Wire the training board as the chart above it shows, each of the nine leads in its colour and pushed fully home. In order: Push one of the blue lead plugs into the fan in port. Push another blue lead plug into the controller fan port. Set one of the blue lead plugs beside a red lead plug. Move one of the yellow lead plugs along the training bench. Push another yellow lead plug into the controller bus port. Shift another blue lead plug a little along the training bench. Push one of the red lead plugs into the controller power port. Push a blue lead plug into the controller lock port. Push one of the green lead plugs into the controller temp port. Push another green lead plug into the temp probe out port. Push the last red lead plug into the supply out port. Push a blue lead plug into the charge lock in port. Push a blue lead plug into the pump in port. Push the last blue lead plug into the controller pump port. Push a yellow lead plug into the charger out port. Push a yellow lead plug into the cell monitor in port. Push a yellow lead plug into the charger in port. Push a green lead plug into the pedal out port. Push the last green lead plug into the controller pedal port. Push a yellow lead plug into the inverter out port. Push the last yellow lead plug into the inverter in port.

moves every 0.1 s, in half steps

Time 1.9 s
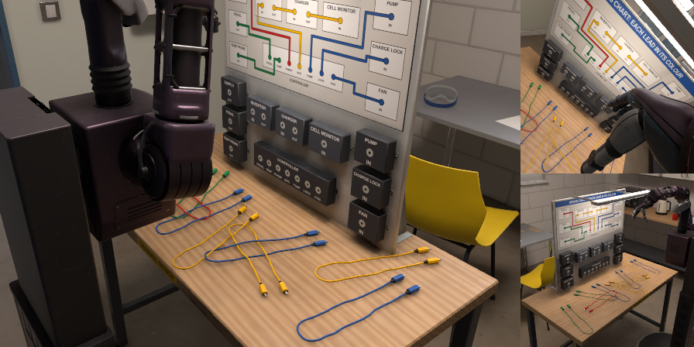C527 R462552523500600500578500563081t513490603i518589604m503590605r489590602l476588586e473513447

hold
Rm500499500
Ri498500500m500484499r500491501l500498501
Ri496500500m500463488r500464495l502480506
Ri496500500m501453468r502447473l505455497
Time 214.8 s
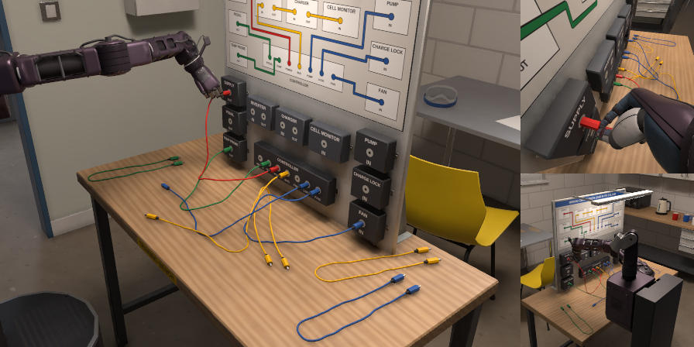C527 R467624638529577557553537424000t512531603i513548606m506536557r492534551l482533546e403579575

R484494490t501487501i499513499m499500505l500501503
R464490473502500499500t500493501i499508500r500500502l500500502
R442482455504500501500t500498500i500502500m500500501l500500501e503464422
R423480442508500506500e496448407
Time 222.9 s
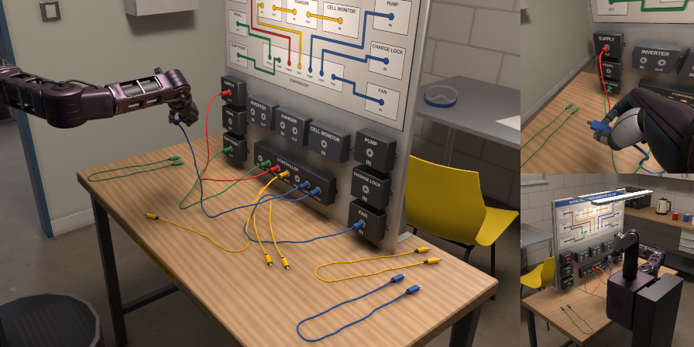C527 R440627584446575538573520565003t515528604i513550605m506537552r492536547l482535543e393591513

Rt500511497i501491497 B504472500
B505465500
B506459500
B507455500
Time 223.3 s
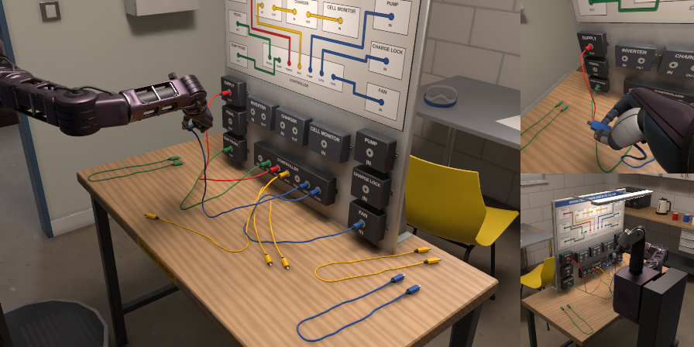C527 R452627572446575538573520565003t514528605i513550605m506537552r492536547l482535543e403592503

B508450500
B508447500
B508443500
B509442500
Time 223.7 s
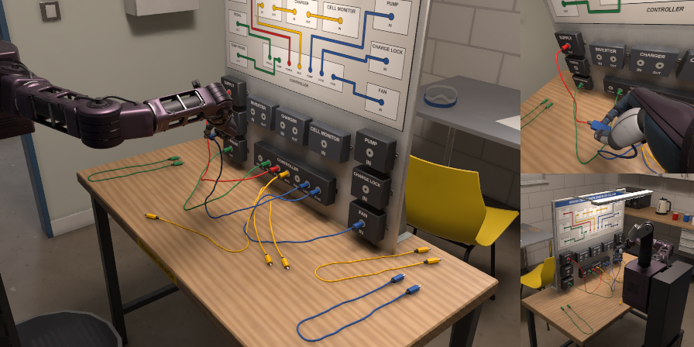C527 R469627556446575538573520565003t514528605i513550605m506537552r492536547l482535543e419591487

B509440500
B509441500
B509442500
B508445500
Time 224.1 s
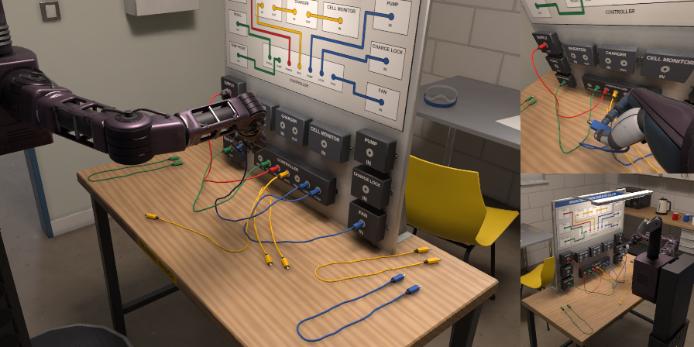C527 R488627538446575538573520565003t514528605i513550605m506537552r492536547l482535543e438591469

B508448500
B507450500
B507455500
B506461500
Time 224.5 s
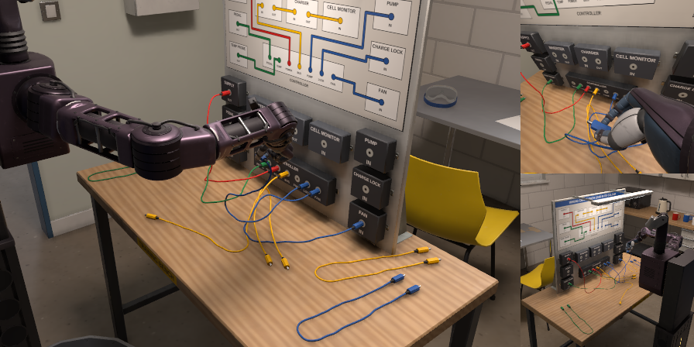C527 R503627524446575538573520565003t514528605i513550605m506537552r492536547l482535543e454591454

B505467500
B504474500
B503481500
Rt500510497i502490497 B502487500
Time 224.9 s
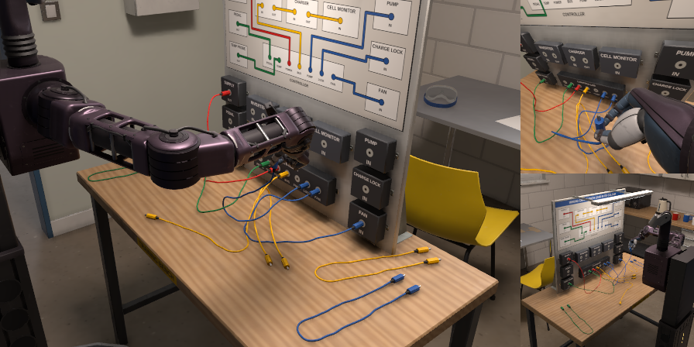C527 R510627517446575538573520565001t514530604i513549605m506537552r492536547l482535543e462591446

hold
Rt499507498i501493498
Rt500509497i501492497
Rt498500502i499501502m499499510r500498509l501498508
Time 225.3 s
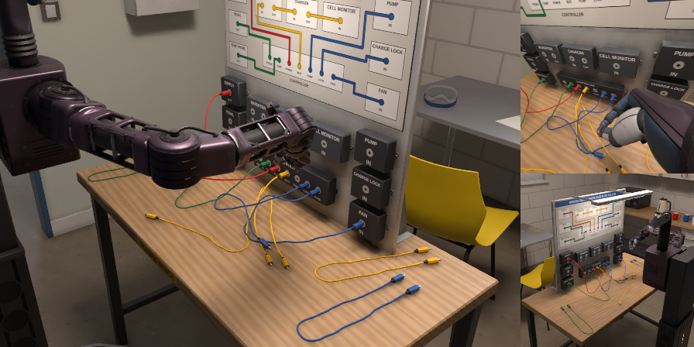C527 R510627516446575538573520565000t514535603i514544604m506537552r492536547l482535543e463591445

Ri500501502
Rt499502501i500498501m500500508
Rt500505498i501495498l500500501
Rt501512496i502488496m500500499r500500498l500500498
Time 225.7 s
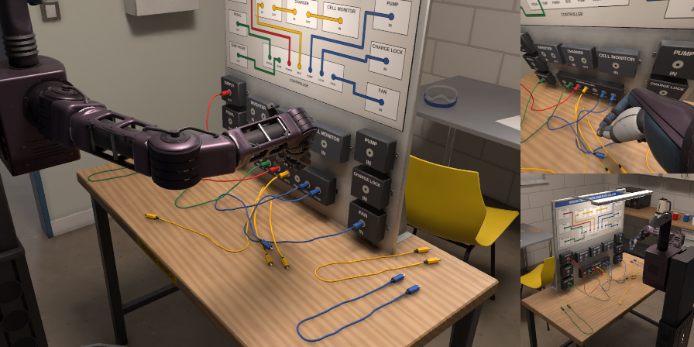C527 R511627516446575538573520565000t513535605i514544605m505537562r492534555l482533550e463591445

Rt502517493i503483493m500500497
Rt502517493i503483493r500500497l501500498
Rt502516493i503484493m500500497r500500498l501500498
Rt502515493i503485493m500500497r500500498
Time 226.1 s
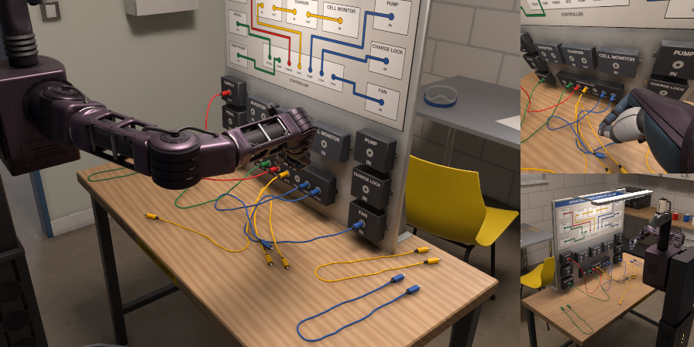C527 R511627516446575538573520565000t511536604i514543605m505537559r492534552l483533547e463591445

Rr500500498l500500498
Rt503514493i504486493m500500497r500500498l500500498
Rr500500498l500500498
Rt503513494i503487494m500500498r500500498l500500498
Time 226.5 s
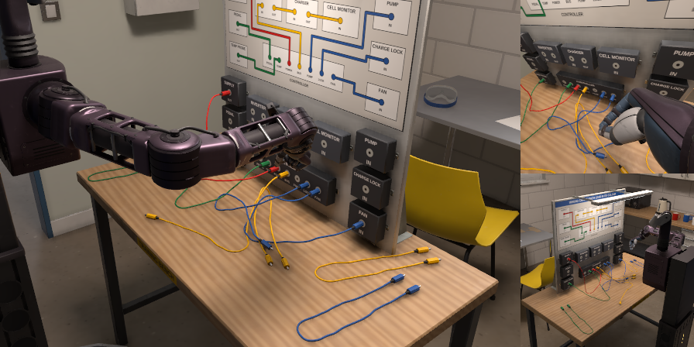C527 R511627516446575538573520565000t511536603i514543605m505537555r492533550l482533545e463591445

Rt502513494i503488495m500500498r500501498l500501498
Rt503512494i504488495m500501498
Rt502512493i502488494
Rt502506496i497495497m500501499r499501499l500501499
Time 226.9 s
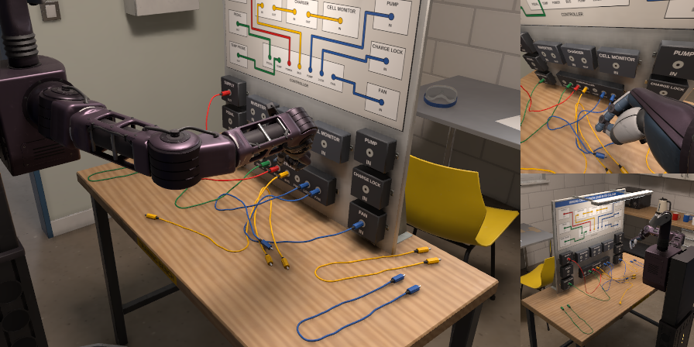C527 R511627516446575538573520565000t511545599i519535602m505538553r492534548l482534543e463591445

Ri498499499
Rt502500500i498501500
Rt501493503i497506503m500501498r500501499
R495506504494496494500t501491503i498507503m500500499
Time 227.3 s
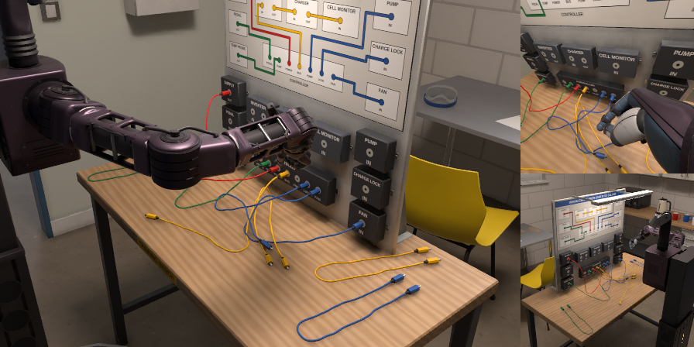C527 R511627516446575538573520565000t509542599i517539604m505538552r491535547l482535542e463591445

R490516509483492486500t502483504i498513504m500499504r500499502l500500501
R486528515472486477500t502477504i498521504m500499507r500499505l501498504
R481538519465482469500t502477503i498522503m500500507r500499508l501498507
R479546521460480464500t501487501i499512500m500500505
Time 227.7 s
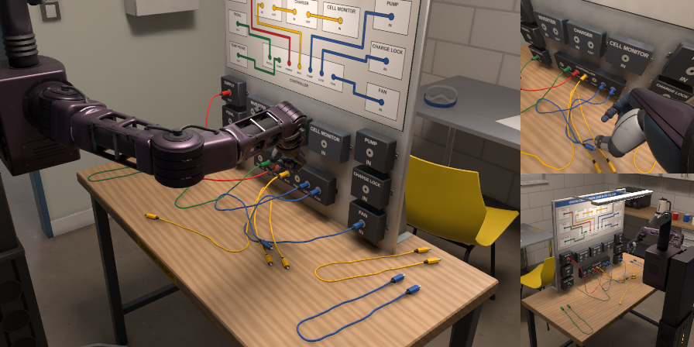C527 R508634518457589517570521568016t511520603i515560607m505537559r492534553l483533548e464591446

R477548522459480463500t501495500i499504499m500500504
R477548522461478462500t501500500i499500499m500499503
R476550522460478460500l500500501
R477552520460478460500i499499499
